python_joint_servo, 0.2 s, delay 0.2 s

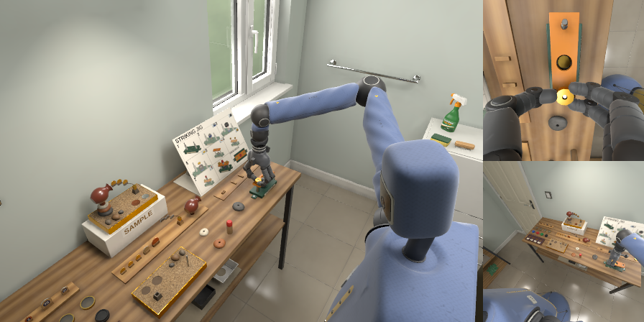R joints 128 59 -132 110 -76 14 -39, 684 -472 74, 0 0 -100, -100 9 0, 16, tips 0 -21 158, 15 17 159, -15 18 160. Torso joints 566. Base. Camera 120 515 995, 45 -68 -58, -83 -55 0
arm.servo_j([2.233, 1.032, -2.300, 1.920, -1.332, 0.251, -0.683])
arm.gripper.move(0.016)
arm.move_thumb(0.000, -0.021, 0.158)
arm.move_index(0.015, 0.017, 0.159)
arm.move_middle(-0.015, 0.018, 0.160)
torso.move(0.566)
base.move(0.000, 0.000, 0.000)

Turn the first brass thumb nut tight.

arm.servo_j([2.209, 1.041, -2.263, 1.916, -1.358, 0.244, 0.097])
arm.gripper.move(0.001)
arm.move_thumb(0.000, -0.014, 0.155)
arm.move_index(0.015, 0.012, 0.157)
arm.move_middle(-0.015, 0.012, 0.157)
torso.move(0.565)
